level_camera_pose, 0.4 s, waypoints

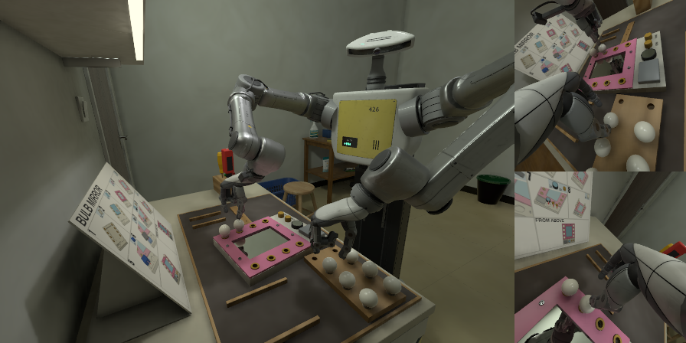R -94 329 655, -11 99 2, -76 -10 64, 22, tips 14 24 134, 16 77 135, 7 47 80, -11 43 71. L 154 343 465, 0 100 0, 94 0 -33, 24, tips 14 -23 134, 16 -80 136, 7 -47 80, -11 -43 72. Base. Camera 426, -1 29 96, 100 5 0
R476582414489599502424490564022t500500500i500500500m500500500r500500500 L539586366500600500594500467024t500500500i500500500m500500500r500500500 B500500500

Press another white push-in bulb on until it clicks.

R476586414493600506424491564022t500501500 Lt499500500
